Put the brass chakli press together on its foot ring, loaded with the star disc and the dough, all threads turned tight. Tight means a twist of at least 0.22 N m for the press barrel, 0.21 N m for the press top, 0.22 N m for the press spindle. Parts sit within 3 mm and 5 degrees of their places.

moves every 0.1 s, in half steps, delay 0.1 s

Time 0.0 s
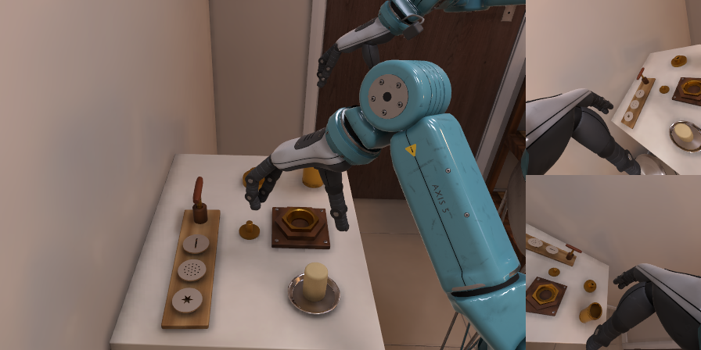C535 R542588456500600500410500543096t515488623i521606624m504606625e608553503 L511592365500600500590500457096t515512623i521394624m504394625e564588307

hold
B502496500
B506485500
B512471500
B518459500
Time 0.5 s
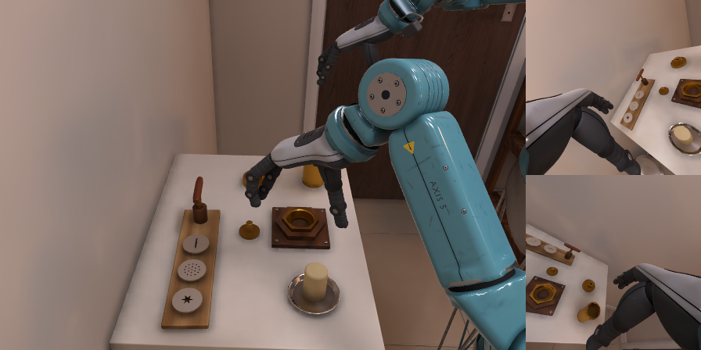C535 R542588459500600500410500543096t515488623i521606624m504606625e608553506 L511592368500600501590500457096t515512623i521394624m504394625e564588309

B522451500
B522449500
B520452500
B517460500
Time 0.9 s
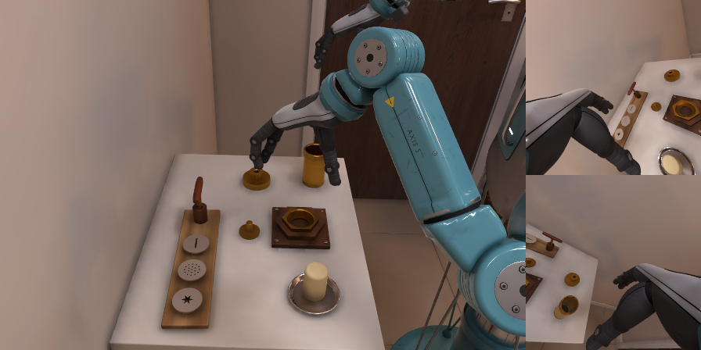C535 R543589483500600500410500543096t515488623i521606624m504606625e609553527 L512592393500600500590500457096t515512623i521394624m504394625e565588331

B512472500
B506487500
hold
hold
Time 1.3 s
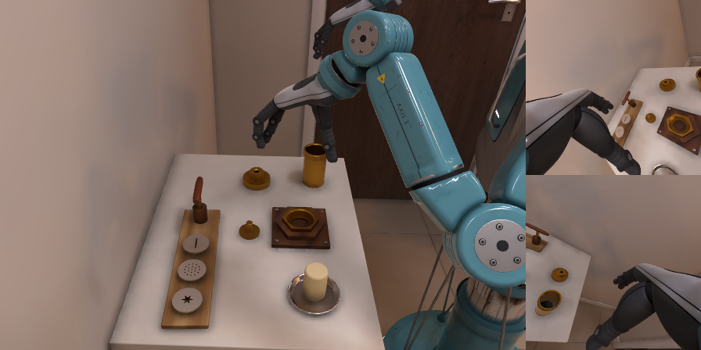C535 R544589495500600500410500543096t515488623i521606624m504606625e610554542 L513592405500600500590500457096t515512623i521394624m504394625e566588345

hold
hold
hold
hold
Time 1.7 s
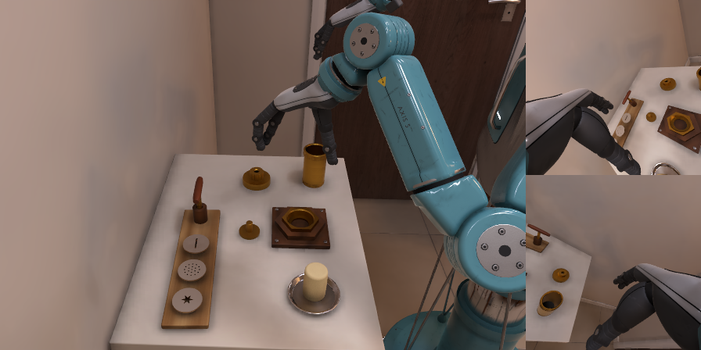C535 R544589494500600500410500543096t515488623i521606624m504606625e610554541 L513592403500600500590500457096t515512623i521394624m504394625e566588344

hold
hold
hold
hold
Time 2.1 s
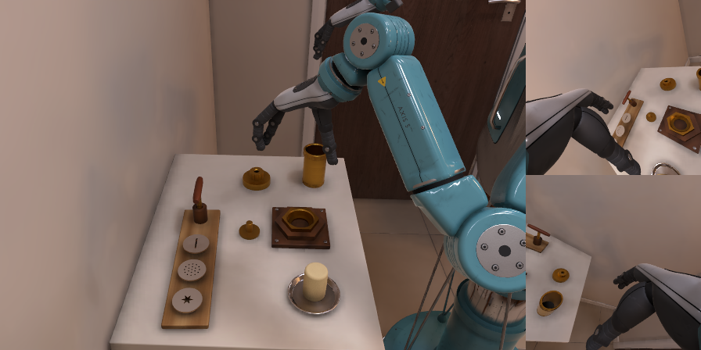C535 R544588494500600500410500543096t515488623i521606624m504606625e610553541 L513592403500600500590500457096t515512623i521394624m504394625e566588345

Li501500500
Li502500500m501500500
Lm502500500
Li502500500
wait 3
L484512491500494500500t500499500i500503501m500501500
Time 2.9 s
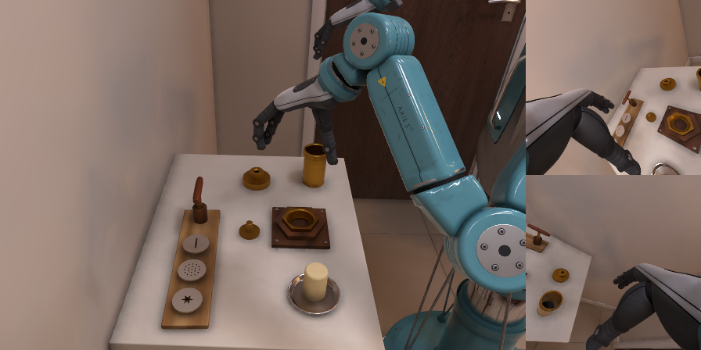C535 R544588494500600500410500543096t515488623i521606624m504606625e610553541 L513592403500600500590500457096t515512623i524395624m506394625e566588345

L464526481500486500500t500494501i500510501m500507500
L447546470500482500500t500489501i500514501m500512500
L434562465500482500500t500485501i500512500m500512500
L432574461500484500500t500487500i500510500m500512500
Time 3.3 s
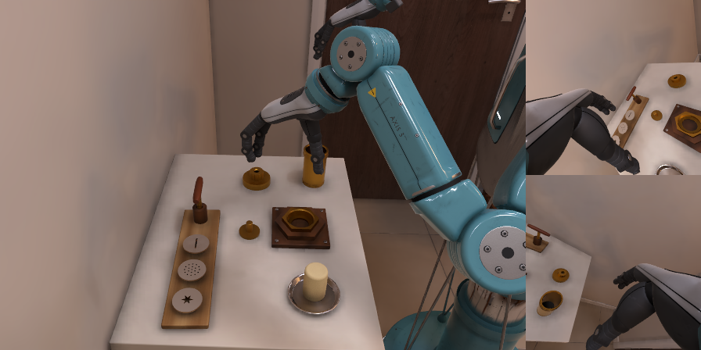C535 R544588494500600500410500543096t515488623i521606624m504606625e610553541 L507597400500600500593500464088t515506624i524405626m506400625e567589344

L432578461499484502500t500489500i500504500m500511500
L433578462499484502500t500494500i500504500m500505500
L434580465499482502500i500503500m500505500
L434580465499482502500t500492500i500503500
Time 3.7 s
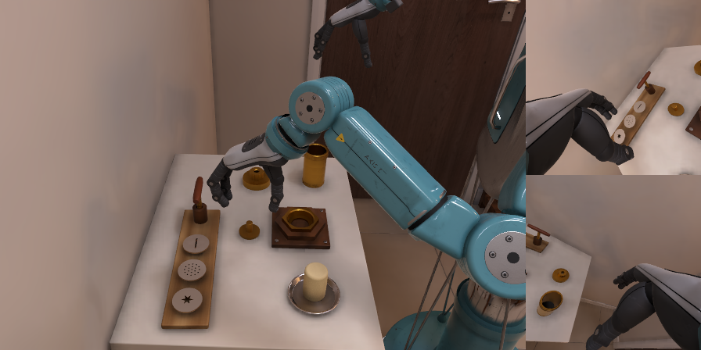C535 R544588494500600500410500543096t515488623i521606624m504606625e610554541 L492613392501600500597499475063t515492624i524413626m506414625e569591345

L434582465499482502500t500499500i500501500m500502500
L434582465501484503500t500494500i500503500m500503500
L438584466501484503500t500503500i500501500m501500500
L442582468499482502500
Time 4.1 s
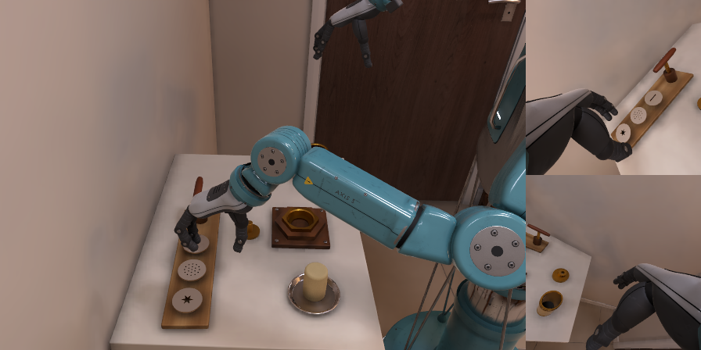C535 R544588494500600500410500543096t515488623i521606624m504606625e610553541 L479630385501600500599499487056t515488624i524416626m506416625e567592350

L448578474500484500500i500499500m500499500
L462562482499486502500
L477544488499490502500
L491522496
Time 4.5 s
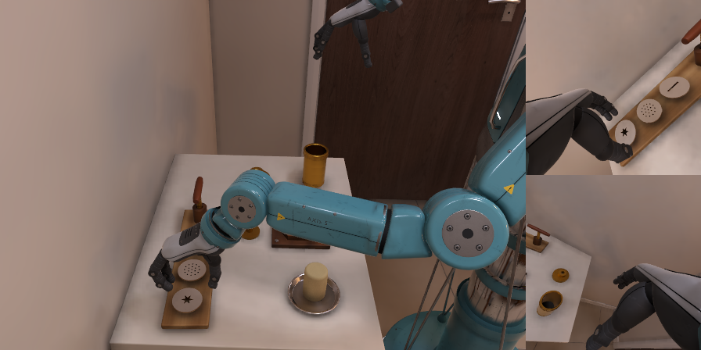C535 R544588494500600500410500543096t515488623i521606624m504606625e610553541 L468646379501600500600499498058t515490624i524416626m506416625e562592358

hold
hold
L500500500
hold
L498502499
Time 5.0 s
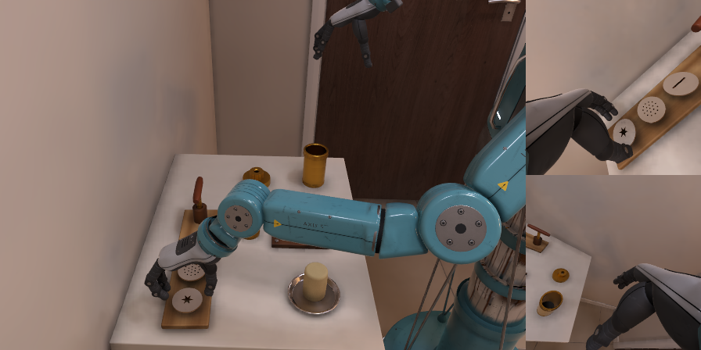C535 R544588494500600500410500543096t515488623i521606624m504606625e610553541 L467649379500600500600500500059t515490624i524416626m506416625e561592359

L497506501
L497510501
L498512499
L498512499
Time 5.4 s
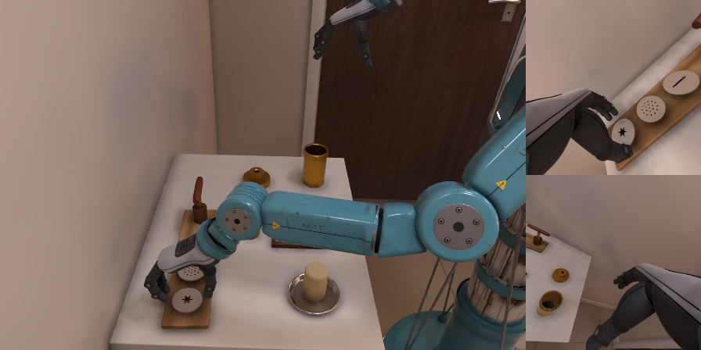C535 R544588494500600500410500543096t515488623i521606624m504606625e610553541 L467650379500600500600500500059t515490624i524416626m506416625e560591360

L500512500
L500512500
L499512502
L500512500
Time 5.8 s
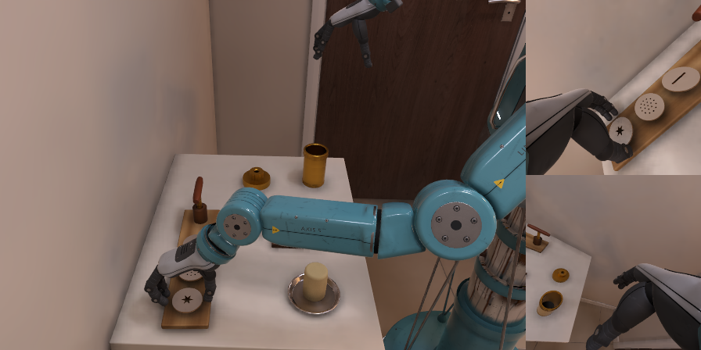C535 R544588494500600500410500543096t515488623i521606624m504606625e610553541 L467653379500600500600500500059t515490624i524416626m506416625e560591361

L500510500
L500506500
L500504500
L500506500
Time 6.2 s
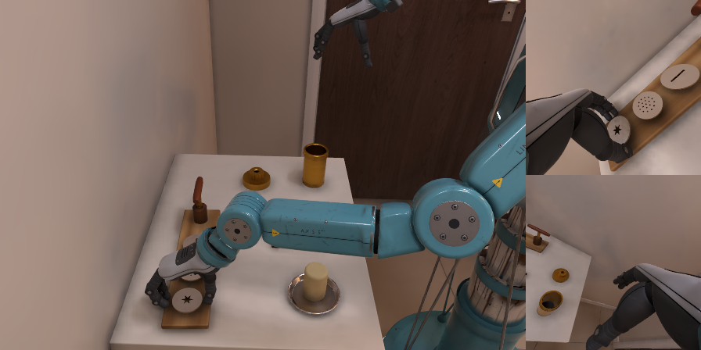C535 R544588494500600500410500543096t515488623i521606624m504606625e610553541 L467654379500600500600500500058t515490624i524416626m506416625e560592362

L500508500
L500500500
hold
Lm501499500
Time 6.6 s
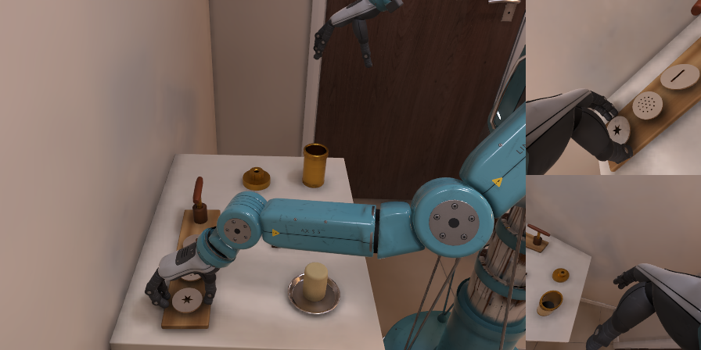C535 R544588494500600500410500543096t515488623i521606624m504606625e610553541 L466654379500600500600500500059t515491624i524416626m506416625e560591362

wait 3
L501500498
Lt500497500i500502500m500502501
Lt500495500i500508500m500505500
Lt500495500i500506500
Lt500496500i500505500m500505500
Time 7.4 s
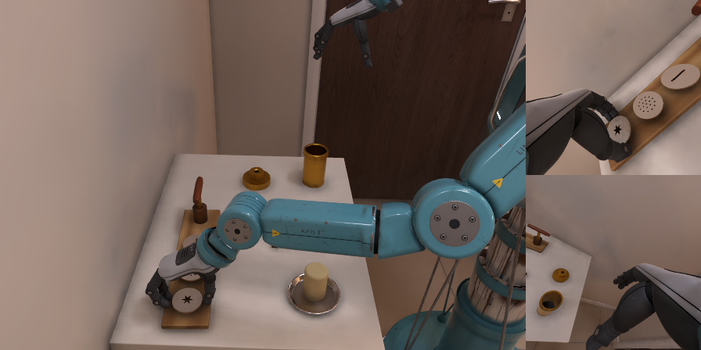C535 R544588494500600500410500543096t515488623i521606624m504606625e610553541 L467654378500600500600500500053t515488624i524421626m507419625e560592362

Lt500496500i500504500m500505500
Lt499500500i500501500m499500500
Lt500495499i500503499m499501499
Lt501490499i499505499m500503499
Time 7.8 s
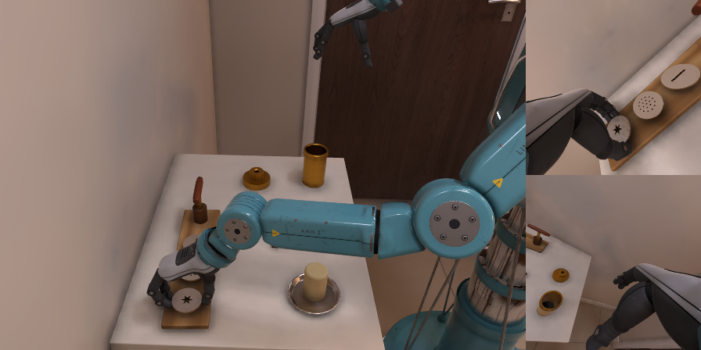C535 R544588494500600500410500543096t515488623i521606624m504606625e610553541 L467654378500600500600500500049t515487625i524422626m506422625e560592362

Lt501488499i499506499m500505499
hold
Lt501488498i499508499m500506499
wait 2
L508480507500506500500
L518460518500514500500
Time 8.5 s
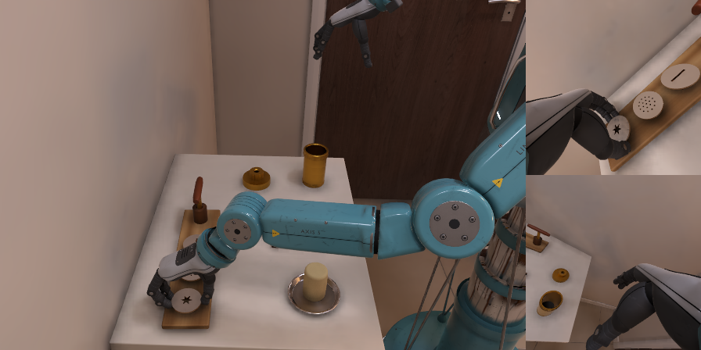C535 R544588494500600500410500543096t515488623i521606624m504606625e610553541 L467654378500600500600500500046t515484624i524423625m506423625e560592362

L540452540500520500500
L561458562500520500500
L575470576500520500500
L578478579500520500500
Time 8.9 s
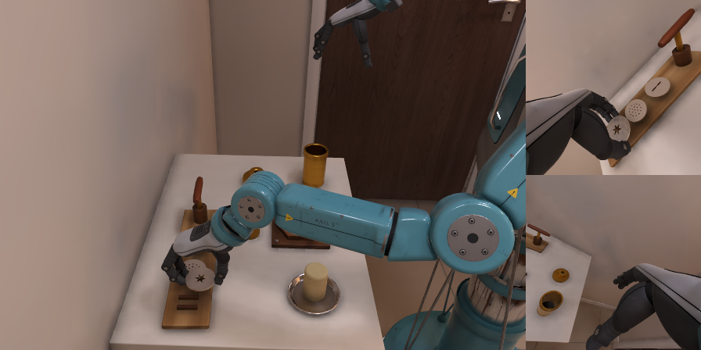C535 R544588494500600500410500543096t515488623i521606624m504606625e610553541 L474646386500600500599500488046t515484624i524423625m506423625e566594357

L580484580501520498500
L579488582501520498500
L579494582501518498500
L580496580500518500500
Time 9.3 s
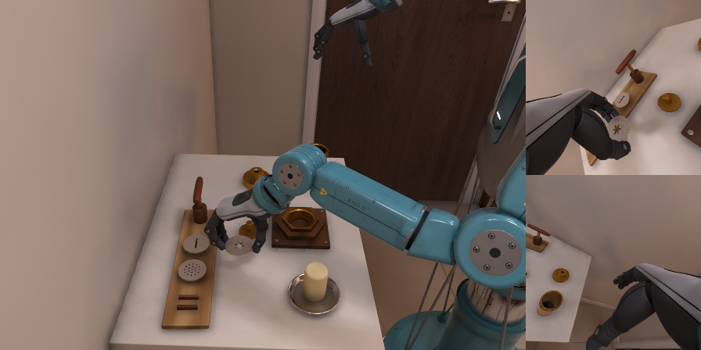C535 R544588494500600500410500543096t515488623i521606624m504606625e610553541 L491642402500600500597500474046t515484624i524423625m506423625e575599356

L580500580500520500500
L578504579501520498500
L575508576501520498500
L570514572501518498500
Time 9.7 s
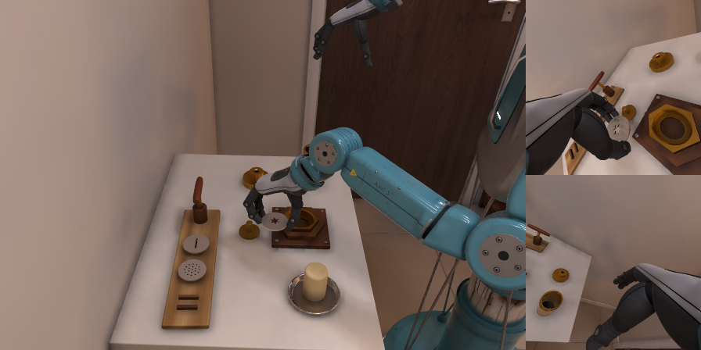C535 R544588494500600500410500543096t515488623i521606624m504606625e610553541 L508642419500600500592500461046t515484624i524423625m506423625e582603359

L552518553500516500500
L532520533500512500500
L516514515
hold
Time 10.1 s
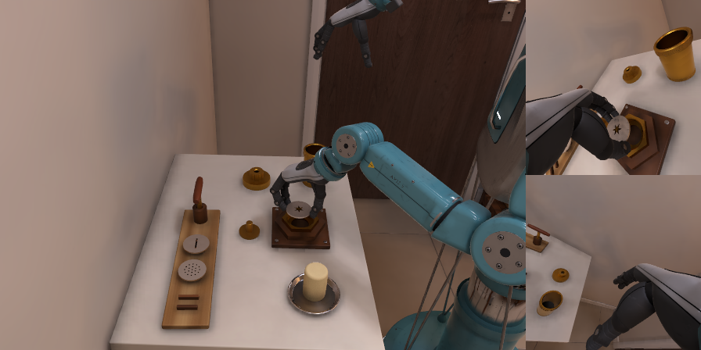C535 R544588494500600500410500543096t515488623i521606624m504606625e610553541 L519645430500600499587500451046t515484624i524423625m506423625e586605363

L500500500
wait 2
L500506500
L500514500t501491499i500505499m500504499
L500518500t500497500i500502500m500501500
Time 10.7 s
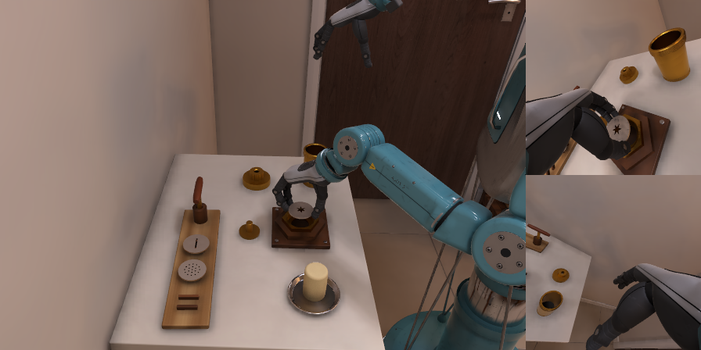C535 R544588494500600500410500543096t515488623i521606624m504606625e610553541 L520646431500600500587500451046t515484624i524423625m506423625e587606363

L500514500t500501500i500499500m500499500
L499508502t500501500i500498500m500499500
Lt500502500i500498500m500498500
L500500500t500502500i500497500m500497500
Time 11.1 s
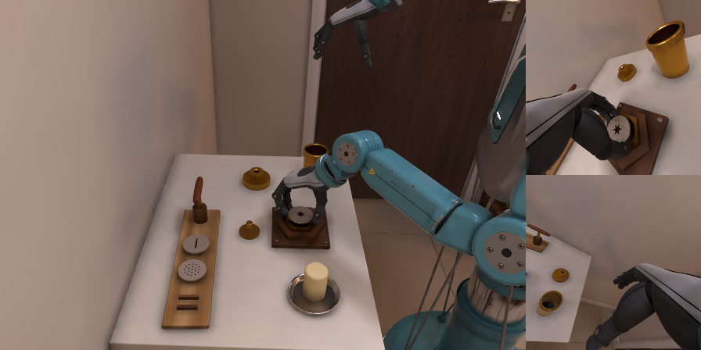C535 R544588494500600500410500543096t515488623i521606624m504606625e610553541 L520649431500600500587500451049t515486624i524422625m506422625e587606363

Lt500504500i500495500m500496500
Lt500503500
hold
Lm500499500
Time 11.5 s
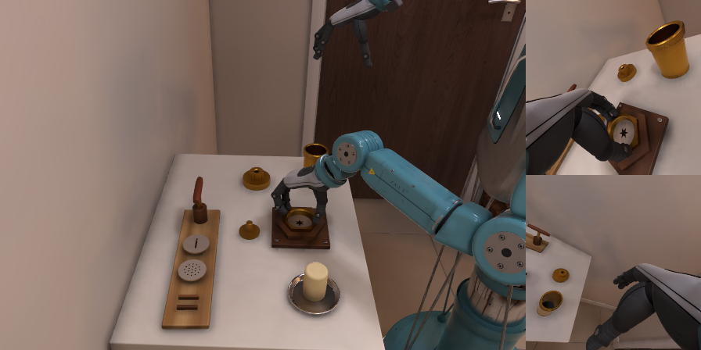C535 R544588494500600500410500543096t515488623i521606624m504606625e610553541 L520649431500600500587500451057t515490624i524417625m506418625e587606363

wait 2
L502484486500486500500
L504466465500468500500t500496500i500503500m500503500
L507456429502446501500i500502500m500501500
L508454400500432500500t500492500i499504500m500503500
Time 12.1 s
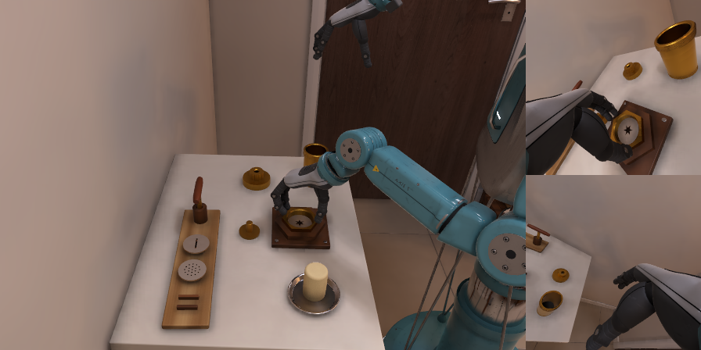C535 R544588494500600500410500543096t515488623i521606624m504606625e610553541 L520646428500600500592500460057t515490624i524417625m506418625e590606363

L510460379500426500500t500499500i500501500m500501500
L510466375498426499500t500495500i500503500m500503500e546502488
L511476377498432499500t500502500i501500500m500501500e538500487
L510486390498442499500i500500501
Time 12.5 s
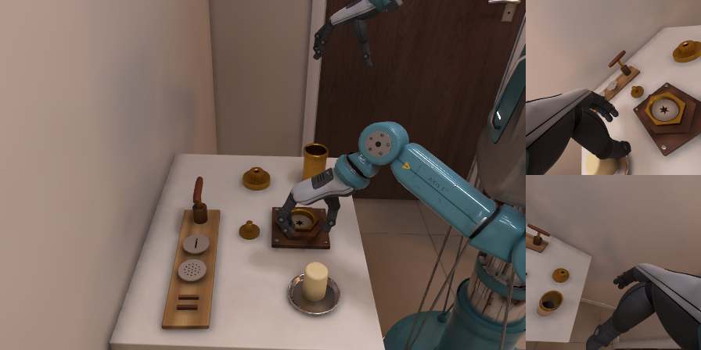C535 R544588494500600500410500543096t515488623i521606624m504606625e610553541 L522637405500600501600500509049t515485624i524420625m506420625e601607361

L509502419498458499500i500499500
L505512450498474499500
L501512477
hold
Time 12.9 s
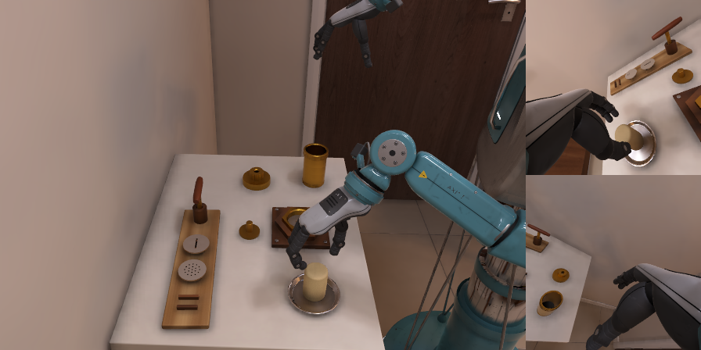C535 R544588494500600500410500543096t515488623i521606624m504606625e610554541 L523637387500600501592500540050t515486624i524420625m506421625e606607359

hold
hold
L500510500
L498522499
L500534500
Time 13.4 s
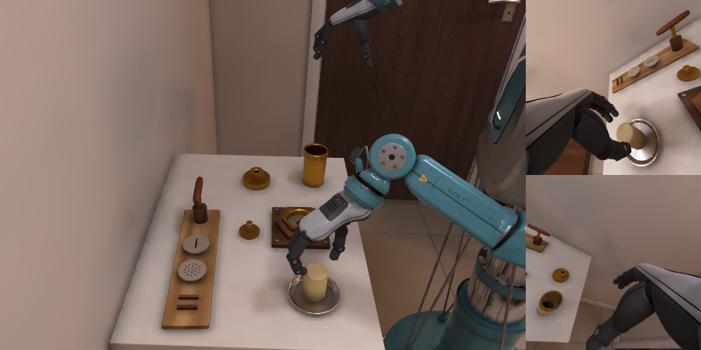C535 R544588494500600500410500543096t515488623i521606624m504606625e610554541 L523638386500600500591500541050t515486624i524420625m506421625e607607359

L500538500t500497500i500503500m500502500
L500534500t500491500i500508500m500508500
L500524500t500495500i500506500m500505500
L500512500t500495500i500502500m500502500
